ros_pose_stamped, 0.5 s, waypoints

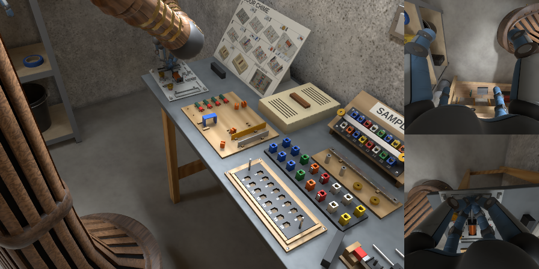R 699 93 35, 2 3 -100, 23 -97 -2, 2, tips 0 -10 181, 11 -1 181, 0 11 181, -12 0 181. L 293 654 277, 0 0 -100, 39 -92 0, 195, tips 0 110 179, 110 0 179, 0 -110 179, -110 0 179. Base. Camera -300 -779 788, 61 43 -66, 57 -82 0
right_pose: {position: {x: 0.6990, y: 0.0930, z: 0.0353}, orientation: {x: -0.993, y: -0.118, z: -0.012, w: 0.011}}
right_gripper: {position: 0.0017}
right_thumb: {thumb_x: 0.0000, thumb_y: -0.0104, thumb_z: 0.1806}
right_index: {index_x: 0.0109, index_y: -0.0012, index_z: 0.1805}
right_middle: {middle_x: 0.0000, middle_y: 0.0108, middle_z: 0.1810}
right_ring: {ring_x: -0.0119, ring_y: 0.0002, ring_z: 0.1809}
left_pose: {position: {x: 0.2925, y: 0.6543, z: 0.2768}, orientation: {x: -0.980, y: -0.197, z: 0.000, w: 0.001}}
left_gripper: {position: 0.1954}
left_thumb: {thumb_x: 0.0000, thumb_y: 0.1098, thumb_z: 0.1788}
left_index: {index_x: 0.1098, index_y: 0.0000, index_z: 0.1788}
left_middle: {middle_x: 0.0000, middle_y: -0.1098, middle_z: 0.1788}
left_ring: {ring_x: -0.1098, ring_y: 0.0000, ring_z: 0.1788}
base: {forward: 0.0000, left: 0.0000, turn_left: 0.000}

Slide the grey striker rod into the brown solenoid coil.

right_pose: {position: {x: 0.6924, y: 0.0808, z: 0.0339}, orientation: {x: -0.993, y: -0.118, z: -0.010, w: 0.010}}
right_gripper: {position: 0.0000}
right_thumb: {thumb_x: 0.0000, thumb_y: 0.0012, thumb_z: 0.1736}
right_index: {index_x: -0.0081, index_y: -0.0003, index_z: 0.1717}
right_middle: {middle_x: -0.0002, middle_y: -0.0068, middle_z: 0.1707}
right_ring: {ring_x: 0.0053, ring_y: 0.0000, ring_z: 0.1706}
left_pose: {position: {x: 0.2930, y: 0.6547, z: 0.2765}, orientation: {x: -0.980, y: -0.197, z: 0.001, w: 0.001}}
base: {forward: 0.0004, left: 0.0000, turn_left: 0.000}
